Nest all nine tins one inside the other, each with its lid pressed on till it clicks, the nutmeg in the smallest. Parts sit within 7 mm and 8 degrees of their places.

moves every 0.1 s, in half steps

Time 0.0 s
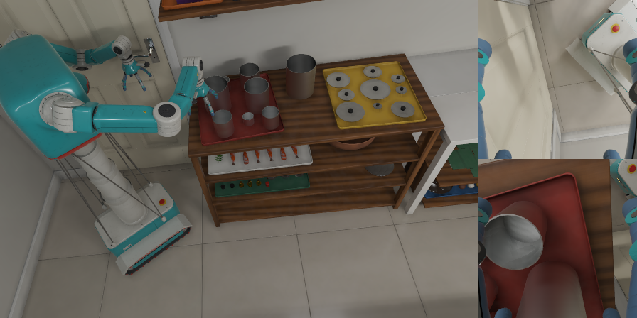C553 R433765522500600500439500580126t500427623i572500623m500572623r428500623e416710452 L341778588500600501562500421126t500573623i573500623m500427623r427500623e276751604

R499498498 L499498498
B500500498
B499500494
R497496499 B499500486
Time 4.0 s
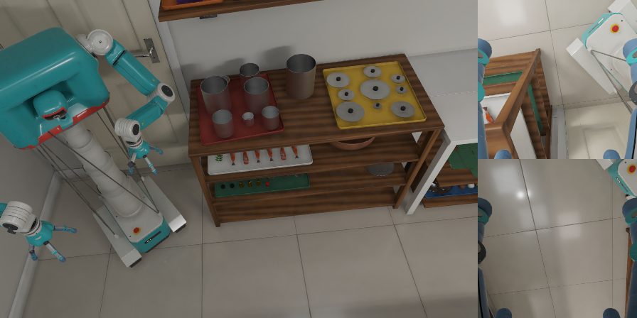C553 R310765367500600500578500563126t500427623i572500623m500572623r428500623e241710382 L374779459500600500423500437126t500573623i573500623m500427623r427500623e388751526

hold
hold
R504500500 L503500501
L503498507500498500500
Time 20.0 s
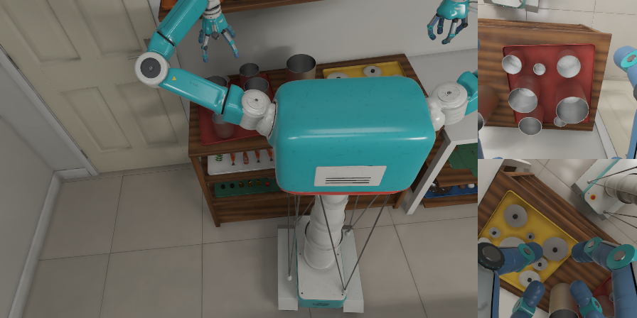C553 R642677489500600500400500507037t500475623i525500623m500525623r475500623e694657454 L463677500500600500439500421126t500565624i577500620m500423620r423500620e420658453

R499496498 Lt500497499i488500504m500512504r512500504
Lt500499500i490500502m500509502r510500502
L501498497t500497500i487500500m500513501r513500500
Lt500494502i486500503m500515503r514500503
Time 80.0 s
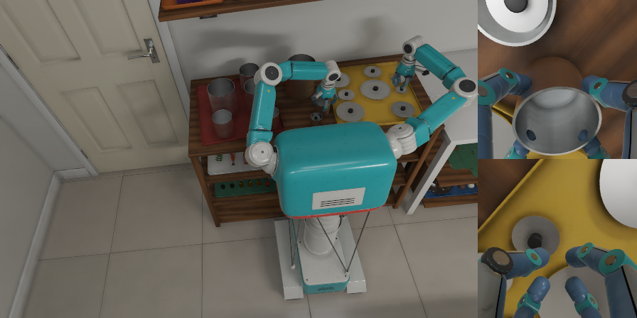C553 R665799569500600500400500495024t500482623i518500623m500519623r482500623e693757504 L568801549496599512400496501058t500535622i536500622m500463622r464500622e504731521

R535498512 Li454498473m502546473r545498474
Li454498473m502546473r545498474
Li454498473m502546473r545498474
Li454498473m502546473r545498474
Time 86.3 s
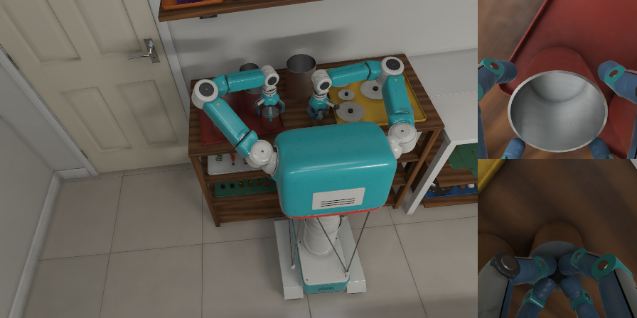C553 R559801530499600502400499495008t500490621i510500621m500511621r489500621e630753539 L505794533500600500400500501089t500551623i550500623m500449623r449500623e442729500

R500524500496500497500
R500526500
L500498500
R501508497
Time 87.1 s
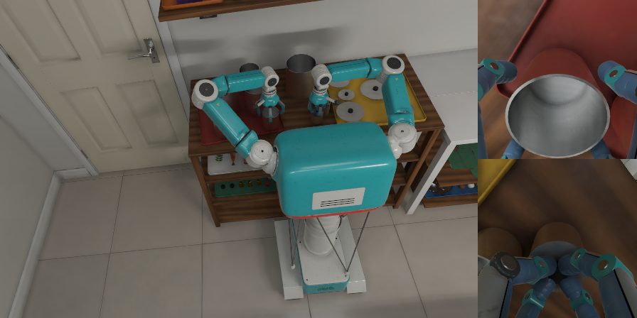C553 R559794531500600500400500495008t500490620i510500621m500511621r489500621e630749538 L505795533500600500400500501089t500551623i550500623m500449623r449500623e442729500

R516414530
R532440554e529474491
R542472571
R540492567
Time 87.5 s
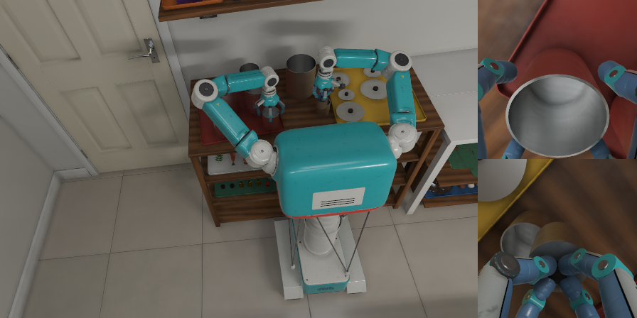C553 R565781539500600500400500495008t500490620i510500621m500511621r489500621e636744536 L505795533500600500400500501089t500551623i550500623m500449623r449500623e442729500

R530500550e525500497
R514498524e515492495
R505496506
hold
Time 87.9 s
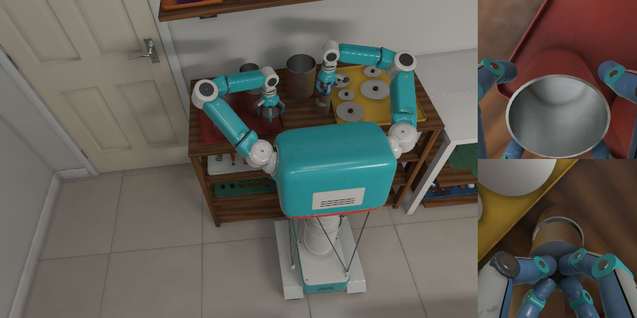C553 R570781548500600500400500495008t500490620i510500621m500511621r489500621e639744535 L505795533500600500400500501089t500551623i550500623m500449623r449500623e442729500

hold
hold
R495524498503500501500 Lt500496500i497500500m500503500r503500500
R494552501504500505500 L500500500t500487500i488500500m500512500r511500500
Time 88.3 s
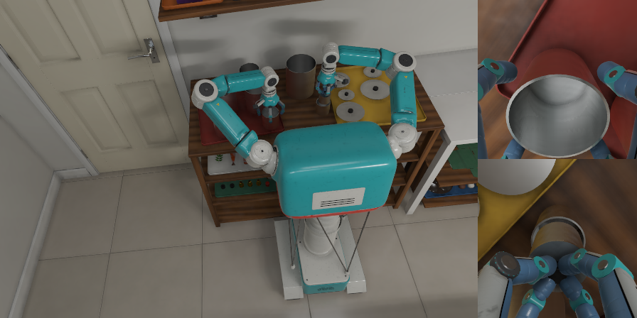C553 R569785549499600501400500495008t500490620i510500621m500511621r489500621e639745536 L505795533500600500400500501086t500549623i549500623m500450623r450500623e442729500

R496568502 Lm500513500r512500500
R498566501 Lt500496500i493500500m500507500r507500500
R499550498 Lt500485497i477500495m500524495r523500495
R499528498 L501496497t500471491i459500485m500542485r541500485
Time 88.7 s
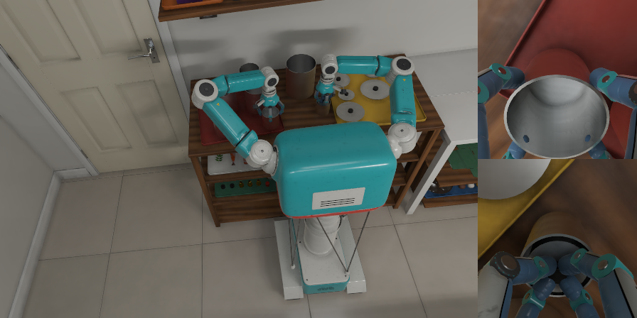C553 R569798549498600502400498495008t500490620i510500621m500511621r489500621e641752538 L505795533500600500400500501074t500542623i543500623m500455623r456500623e442729500

R499510498 L501486497t500463485i450500475m500551475r550500475
L503476492t500465486
L511468471i452500476r549500476
L518466449
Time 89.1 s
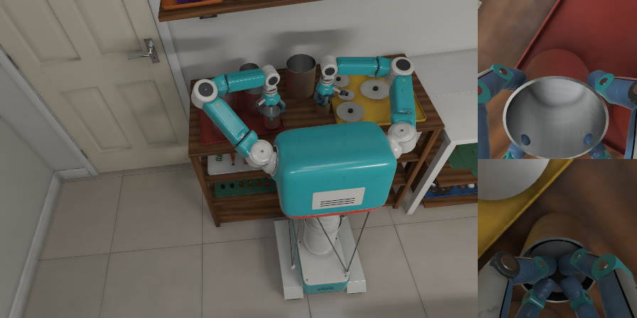C553 R569799549498600502400498495008t500490620i510500621m500511621r489500621e641753538 L506791529500600500400500501072t500541622i542500623m500456623r457500623e442728499

L520474444
L519484451
L511492471
L504496489
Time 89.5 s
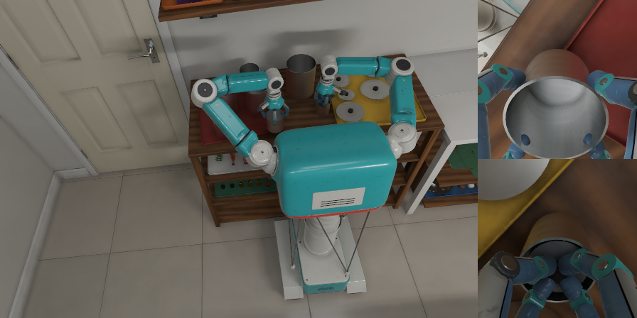C553 R569799549498600502400498495008t500490620i510500621m500511621r489500621e641753538 L509788521500600500400500501072t500541622i542500623m500456623r457500623e442725497

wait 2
R502496499t500514491i478500485m500478485r522500485
Rt500501500i499500500m500499500r501500500
Rt500499500i501500500m500501500r499500500
R499496498t500498500i502500500m500502500r498500500
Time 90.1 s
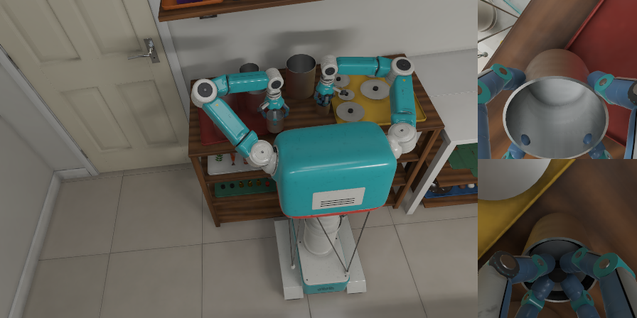C553 R569799549498600502400498495013t500488622i513500622m500513622r487500622e641753538 L509788521500600500400500501071t500540622i542500623m500456623r457500623e442725497

Rt500498499i502500499m500502499r498500499
Rt500498499
Lt500467487i451499475m500551475r549499476
Rt500498501i503500501m500503501r497500501
Rt500497502i504500502m500503502r496500502 Li451499475r549499476
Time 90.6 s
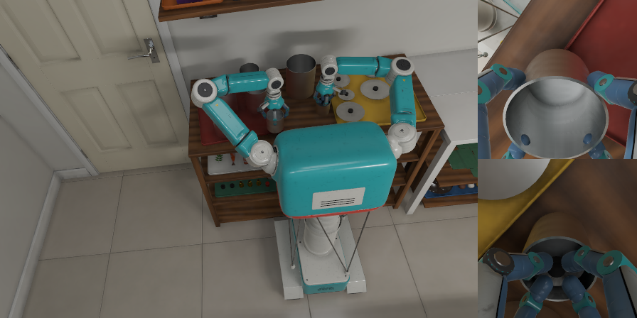C553 R569799549498600502400498495017t500485621i514500621m500515621r485500621e641753538 L509788521500600500400500501071t500540622i542500623m500456623r457500623e442725497

R501496497t500496502i504500502m500504502 Li451499475r549499476
R501484497i503500501r497500501 Li451499475r549499476
R501474497t500498501i502500501 Li451498475r549498476
R500470500 Li451498475r549498476
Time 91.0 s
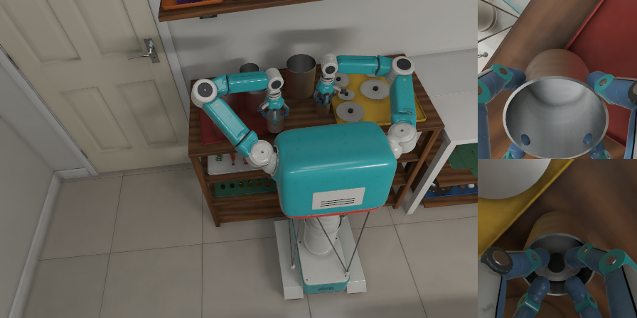C553 R569796549498600502400498495024t500482623i518500623m500519623r481500623e641752538 L509788521500600500400500501071t500540622i542500623m500456623r457500623e442725497

R500472500i501500500m500501500 Li451498475r549498476
Rt500499500i501500500 Li451498475r549498476
R501494497 Li451498475r549498476
Li451498475r549498476
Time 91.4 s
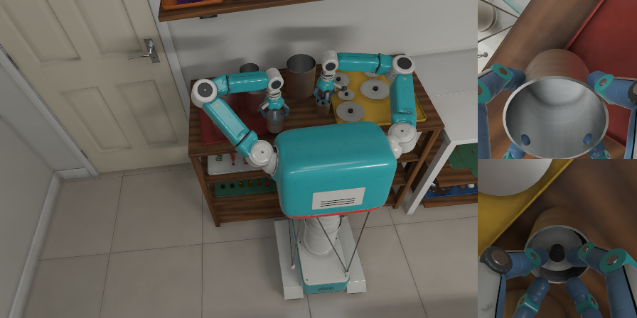C553 R569793549498600502400498495026t500480623i519500623m500519623r481500623e640750537 L509788521500600500400500501071t500540622i542500623m500456623r457500623e442725497

Li451498475r549498476
R501492497t500496500i504500500m500504500r495500500 L505496497i451498475r549498476e506492499
R507470501i505500500m500505500e506480493 L528498498i451498475r549498476e527486514
R521452508i504500500m500504500 L556498498i451498475r549498476
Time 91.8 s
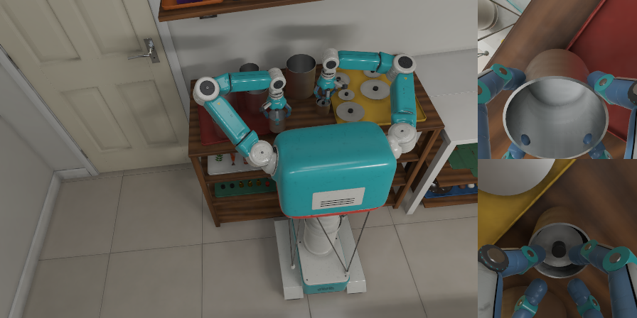C553 R570791549498600502400498495031t500478623i522500623m500522623r478500623e641749537 L512788521500600500400500501071t500540622i542500623m500456623r457500623e444723498

R552462522 L580500496i451498475r549498476
R579482536t500499500 L596500497i451497475r549497476
R594498540 L602502496i451497475r549497476e594482544
R595508542499500498500 L602502496i451497475r549497476e598484538
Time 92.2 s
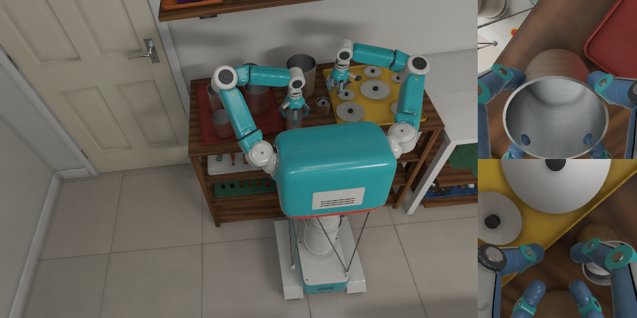C553 R587787557498600502400498495035t500476623i524500623m500524623r476500623e653748533 L534789520500600500400500501071t500540622i542500623m500456623r457500623e462720508

R594510540 L599500495i451497475r549497476e597490532
R592512541 L600500497i451497475r549497476e597496527
R594512540 L600500497i451497475r549497476e598498520
R595512542 L598504496i451497475r549497476e595504515
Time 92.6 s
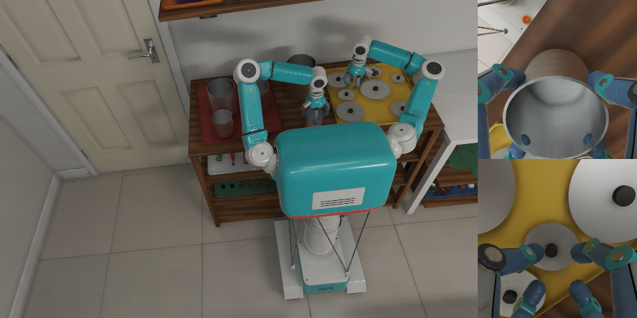C553 R608790566499600502400499495035t500476623i524500623m500524623r476500623e667751528 L556790520500600500400500501071t500540622i542500623m500456623r457500623e484718514

R593512542499500498500 L586514495i451497475r549497476e586512513
R592512541 L569526496i451497475r549497476e570516511
R592510541 L539528497t500468488i451497475r549497476
R594510540 L513524499i451497475r549497476
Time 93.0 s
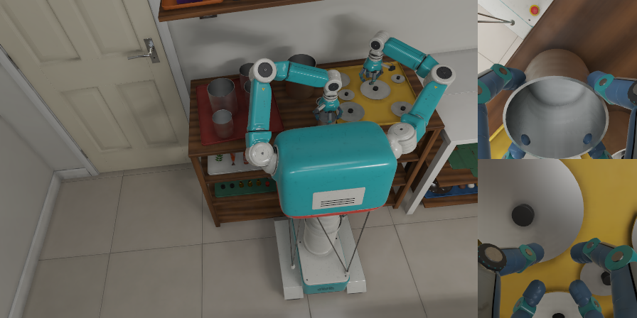C553 R629793575499600501400499495035t500476623i524500623m500524623r476500623e676753522 L568795519500600500400500501071t500540622i542500623m500456623r457500623e499721516

R592510541 L500512500i451497475r549497476
R592512541499500498500 Li451497475r549496476
R592512541 Li451497475r549496476
R592512541 Li451496475r549496476
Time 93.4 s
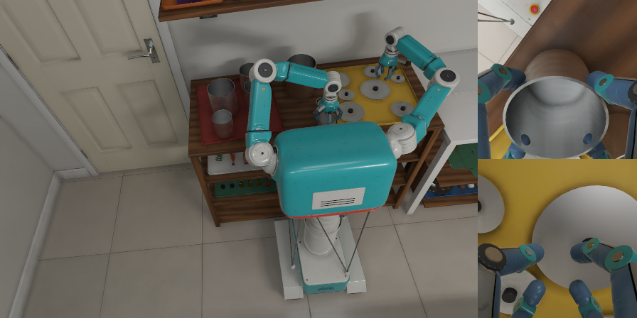C553 R649796584499600500400499495035t500476623i524500623m500524623r476500623e680756519 L568796519500600500400500501071t500540622i542500623m500456623r457500623e499722516

R592510541e502504499 Li451496475r549496476
R591512539e494500507 Li451496475m500551474r549496476
R576508535 Li452496475r549496476
R557504526499500498500 Li452496475r549496476
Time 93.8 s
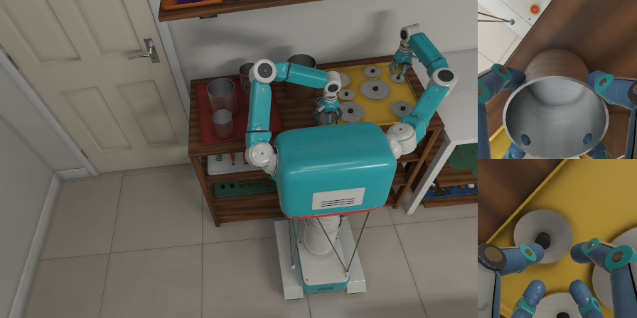C553 R668799591499600500400499495035t500476623i524500623m500524623r476500623e679757520 L568796519500600500400500501071t500540622i542500623m500456623r457500623e499723516

R530500512 Li451496475r549496476
Li451496475r549496476
Li451496475r549496476
Li452496475r549496476
R499502498t500504500i496500500m500496500r504500500 L499500498t500475492i461498484m500542484r539498485
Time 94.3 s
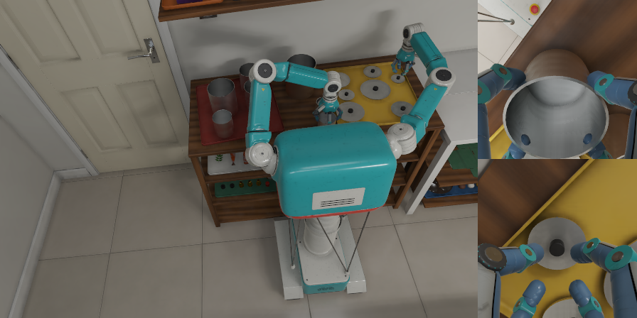C553 R670799592500600500400500495035t500476623i524500623m500524623r476500623e677757522 L568796519500600500400500501071t500540622i542500623m500456623r457500623e499722516

R502522499t500505500i495500500m500495500r505500500 Lt500491499i485499498m500516498r515499498
R502544499t500505500i495500500m500495500 L499502498t500501500i501500500m500499500r499500500
R499548498t500505500i495500500m500495500r505500500 Lt500502500i502500500m500498500r498500500
R499538498t500505500i495500500m500495500r505500500 Lt500503500i503500500m500497500r497500500
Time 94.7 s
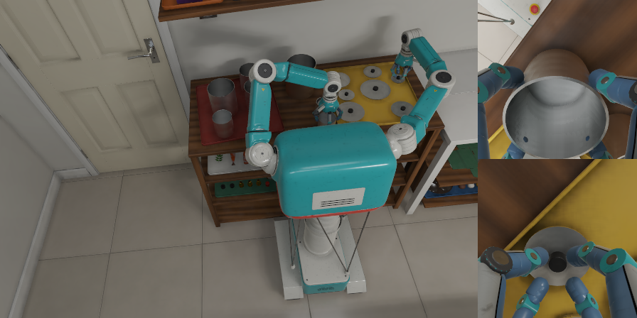C553 R670806592500600500400500495025t500481623i520500623m500519623r480500623e679761521 L568796519500600500400500501075t500542622i544500623m500454623r455500623e499723516

R501520497t500505500i495500500m500495500r505500500 Lt500503500i503500500m500497500r497500500
R499506498t500505500i494500500m500495500r505500500 L501492497t500513500i512500500m500489500r488500500
Rt500505500i494500500m500495500r505500500 L499466498t500514500i512500500m500488500
Rt500505500i494500500m500494500r501500500 L489440501t500511500m500492500e482474484
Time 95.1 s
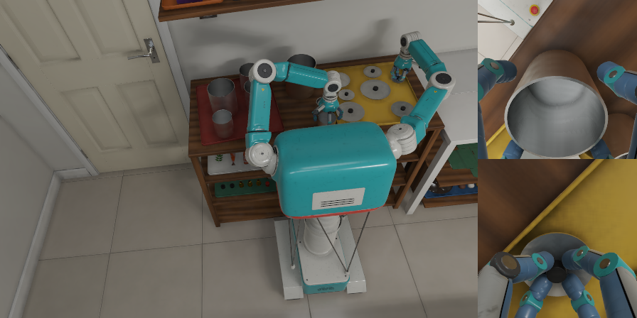C553 R670810592500600500400500495015t500487623i515500624m500515624r484500624e679762521 L568796519500600500400500501090t500550622i551500623m500447623r449500623e498722516

Rt500500499i494500500m500499500 L457440503500504500500t500505501r496500500e450472484
R501502497500500500500t500507497i490500495m500490495r511500495 L422450504500506500500e420478485
Rt500520487i473500480m500472480r529500481 L401468505500506500500e400490485
R502500499t500529477i462500463m500461463r541500463 L394476506500506500500e395498479
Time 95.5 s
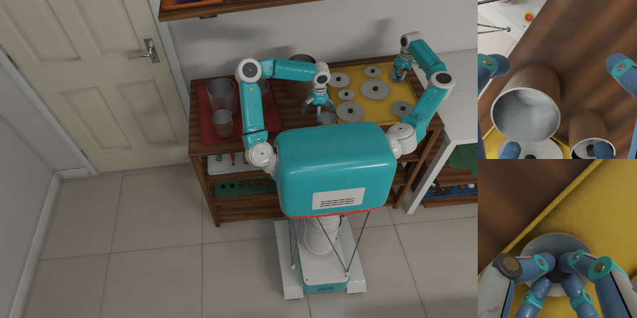C553 R670810592500600500400500495011t500489623i510500623m500513623r486500623e679762521 L553784520501600500400501504103t500558623i557500623m500442623r442500623e483717512

R499486498t500531473i461500458m500459457r542500457 L393480504501508502500e395504474
R493470494t500530475i462500460m500459459r542500459 L392480505501508502500e397508469
R462460480r542500458 L393480504500506500500e400512461
R431460466t500528476i463500462m500459458 L393480502500506500500e404518455
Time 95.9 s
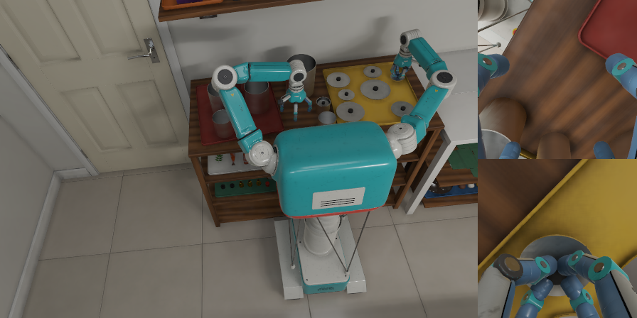C553 R667805591500600500400500495009t500491622i509500622m500513623r486500623e680760520 L530780522501600500400501510103t500558623i557500623m500442623r442500623e459719506

R412466458 L393480504498508501500e410520450
R403472453 L392480505499508503500
R401476454 L393480504501506502500
R401478454 L393480504500506500500
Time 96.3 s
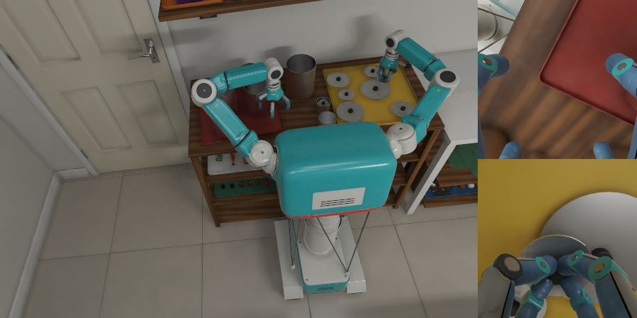C553 R649800583500600500400500495009t500490622i509500622m500513623r486500623e680757519 L509777523500600500401500515103t500558623i557500623m500442623r442500623e440724494

R401478454e483486510 L393480504500506500500
R401478454 L394480506501506502500e445526435
R401476454 L393480504501508502500e454524435
R403476453 L393480504500508500500e460526439
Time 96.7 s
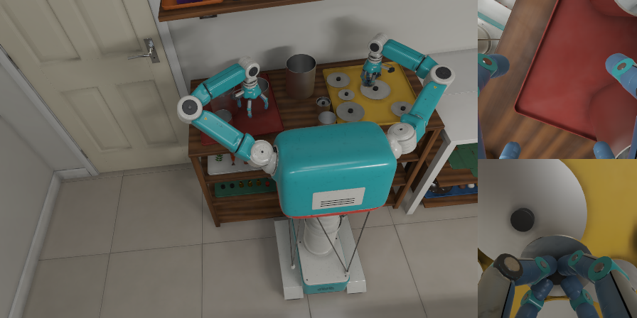C553 R627796574500600500400500495009t500490622i509500622m500513623r486500623e675754523 L486773525500600500402500519103t500558623i557500623m500442623r442500623e427730480

R403478453501500502500 L393482504500506500500e467528445
R401476454 L392480506501506502500e473526451
R401476454 L394482506501508502500e478524457
R401478454t499528477m499459458 L400490503e484520466
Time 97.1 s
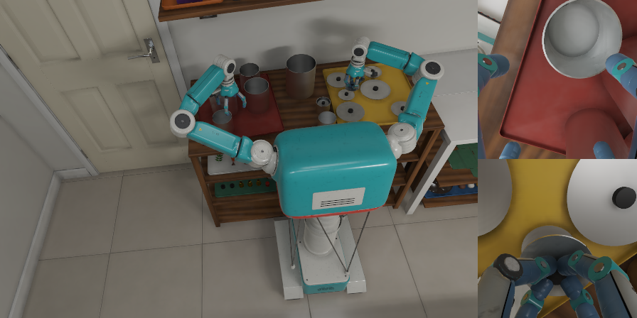C553 R602791563500600501400500495009t500490622i509500622m500513623r486500623e664751529 L459769526500600500403500525103t500558623i557500623m500442623r442500623e421736469

R401478454t499528477m499459458r542501458 L430516502500504500500e488518475
R401478454t499528477m499459458r542501458 L467538500e491514482
R404482455t499528477i463501463m499459458r542501458 L488530499
R406490456t499528477i463501463m498459458r542501458
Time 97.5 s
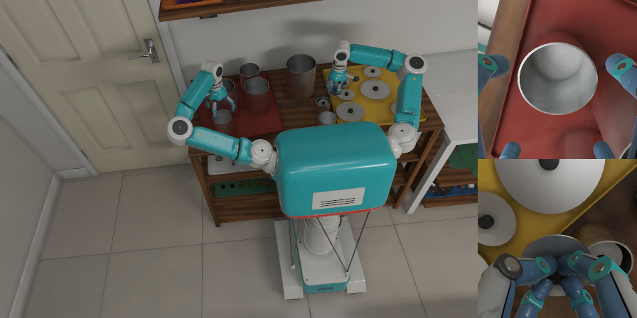C553 R580787554500600500400500495009t500490622i509500622m500512623r486500623e648747535 L449775527501600500404501527103t500558623i557500623m500442623r442500623e418739464

R428510465t499528477i463501463m498459458r542501458
R455526479t499528477i463501463m498459458r542501458
R480522490t499528477i463501463m498459458r542501458
Rt499528477i463501463m498459458r542501458
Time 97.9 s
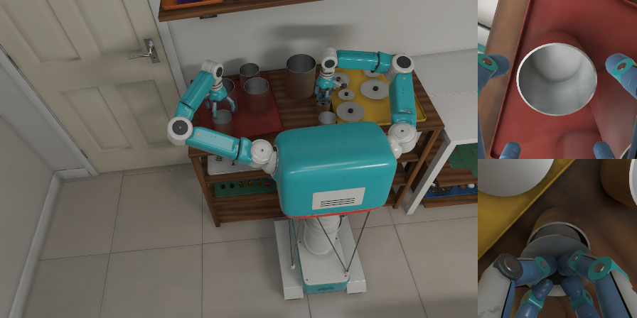C553 R569791549500600500400500495009t500490622i509500622m500512623r486500623e639749537 L449775527500600500404500527103t500558623i557500623m500442623r442500623e418739464

Rt499528477i463501463m498459457r542501457
Rt499528477i463501463m498459457r542501457
Rt499528477i463501463m498459457r542501457
Rt499528477i463501463m498459457r542501457
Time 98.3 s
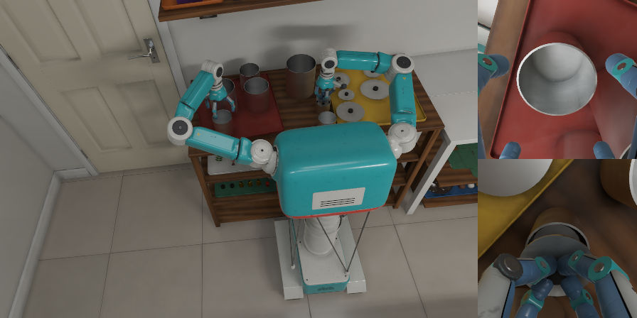C553 R569791549500600500400500495009t500490622i509500622m500512623r486500623e639749537 L449775527500600500404500527103t500558623i557500623m500442623r442500623e418739464

R501504497504498503500t499528477i463501463m498459457r542501457 L501508497
R504516494509498509500t499528477i463501463m498459456r542501456 L499528498
R506522493510500511500t499528477i463501463m498459456r542501456 L499546498
R504520494t499528477i463501463m498459456r542501456 L501558497
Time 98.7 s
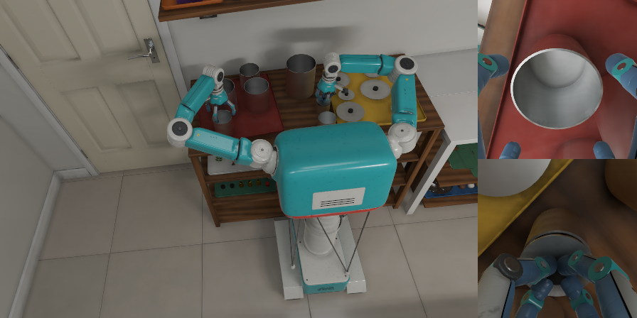C553 R570795549494600505400495495009t500490622i509500622m500512623r486500623e643751537 L449782527500600500404500527103t500558623i557500623m500442623r442500623e418741463

R499516498500500500500t499528477i463501464m498459457r542501456 L499556498
R497516499496500495500t499528477i463501464m498459457r542501456 L499542498
R500516500494500492500t499528478i463501464m498459458r542501456 L501524497
R500524500491500491500t499528478i464501465m498459458r542501458
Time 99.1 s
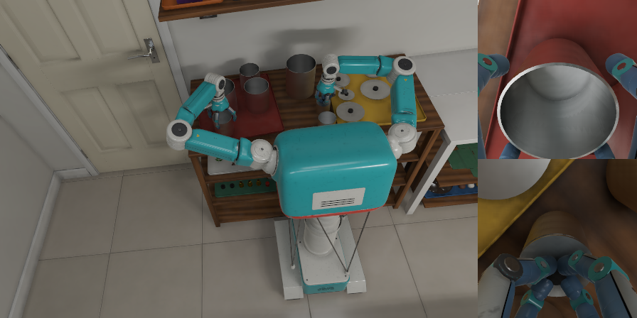C553 R569796549497600504400497495009t500490622i509500622m500512622r486500623e642752537 L449790527500600500404500527103t500558623i557500623m500442623r442500623e417742462

R500528500t500529475i462500460m500459459r541500459
R500528500496500495500
R500518500
R500500500
